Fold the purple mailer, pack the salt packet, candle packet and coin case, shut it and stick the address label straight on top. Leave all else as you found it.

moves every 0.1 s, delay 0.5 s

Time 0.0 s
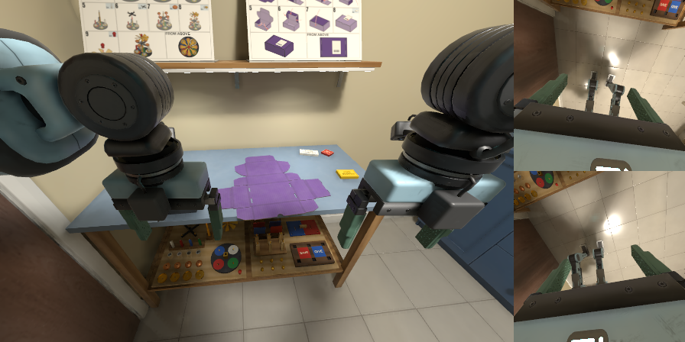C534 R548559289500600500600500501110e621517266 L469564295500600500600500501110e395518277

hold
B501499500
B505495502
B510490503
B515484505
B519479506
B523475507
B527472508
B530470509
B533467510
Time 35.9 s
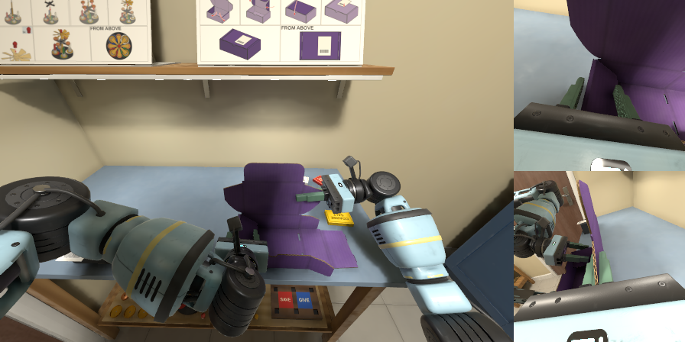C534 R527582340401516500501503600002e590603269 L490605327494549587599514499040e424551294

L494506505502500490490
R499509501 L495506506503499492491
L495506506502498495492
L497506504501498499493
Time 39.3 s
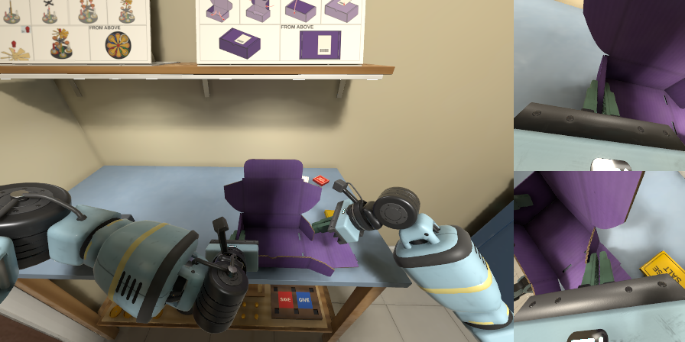C534 R541607332447577537557499582005e608604256 L487607327502550587600499497008e415553292

R480501517500518500500
R488501515500511500500
R495501510500504500500
hold
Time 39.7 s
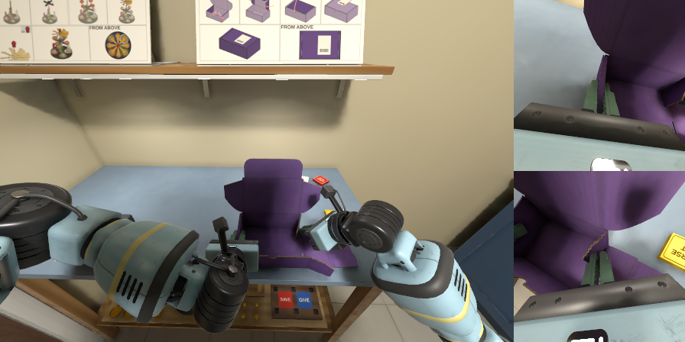C534 R531607331466577554585500553005e594610259 L487607327502550587600500498008e416553292

hold
hold
R514501488
R528500476
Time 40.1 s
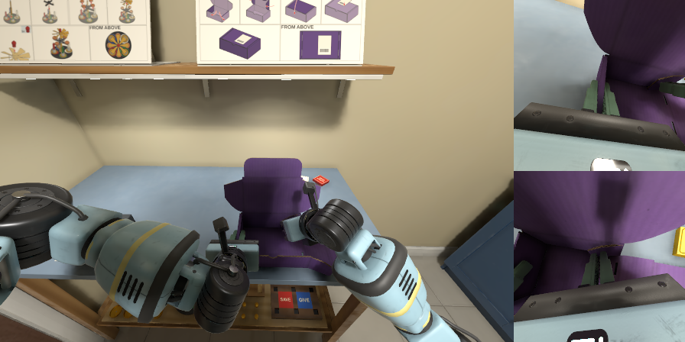C534 R524607336478577560594500534005e584610263 L487607327501550587600500499008e416553292

R536500481
R537501492499500500500
R535502486492502503500
R531503473485504506500
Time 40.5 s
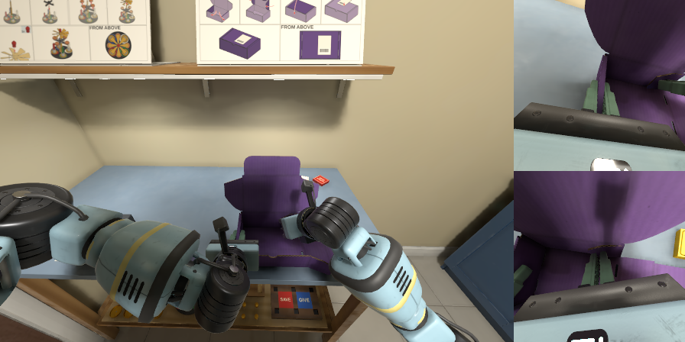C534 R524607337478577561594500534005e584610264 L487607327501550587600500499008e416553292

R524503463481505507500e522494488
R518503458480505507500e532486490
R511503455480505507500e537480490
R505503454480505508500e535478490
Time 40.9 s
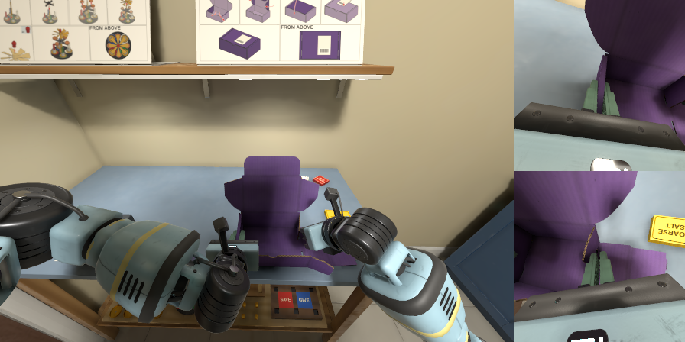C534 R537607330478577560594500534005e596611256 L487607327501550587600500499008e416553292

R498503458479505508500e528479494
R490503465478505509500e517483501
R477501486478505509500e500487518
R470500507480505508500e489488532
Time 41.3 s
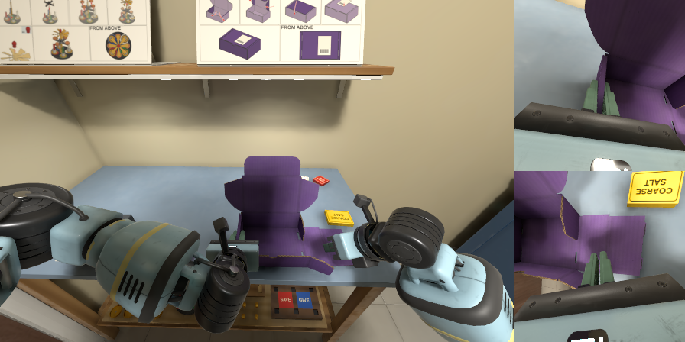C534 R549608313473588539595519524005e611606249 L487607327501550587600500499008e416553292

R484500523488503505500e493485528
R504500531495501502500
R510500532
R503501531
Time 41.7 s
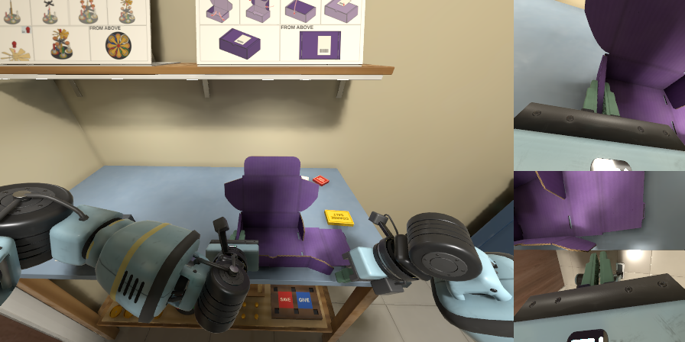C534 R547609296464592513593535508005e618599250 L487607327501550587600500499008e416553292

R493501528
R486501525
R479501519
R474500512
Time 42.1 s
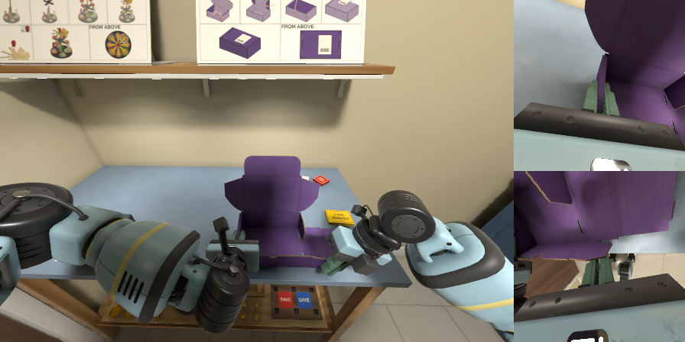C534 R543609304459591500591541499005e616594258 L487606327501550587600500499008e416553292

R471500504
R471500496
R475501487
R480500481
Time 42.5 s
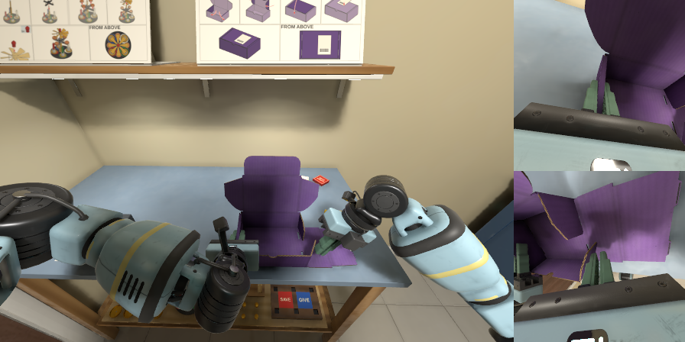C534 R540609316459591500591541499005e610593265 L487607327501550587600500499008e416553292

R488500483
R495500489
hold
R502501501
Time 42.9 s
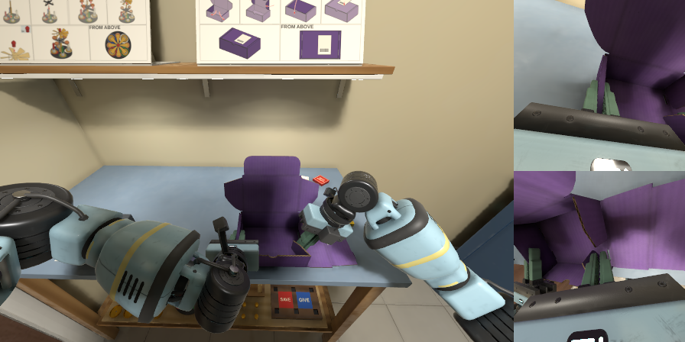C534 R527609318459591500591541499005e600595271 L487607327501550587600500499008e416553292

R514501515
R527501528
R535500520
R535500504
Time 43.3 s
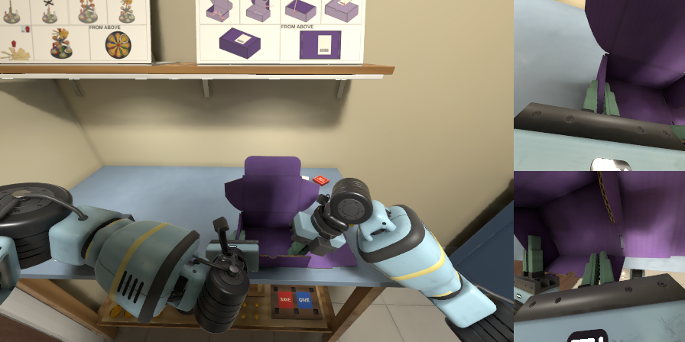C534 R523609312459591501591541499005e599596270 L487607327502550587600500498008e416553292

R523500498
hold
R500501501
R500501501
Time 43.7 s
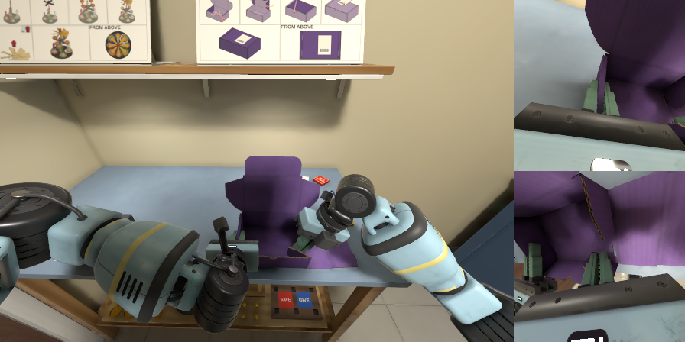C534 R529609318459591500591541499005e602594270 L487607327502550587600500498008e416553292

hold
hold
hold
R501501501
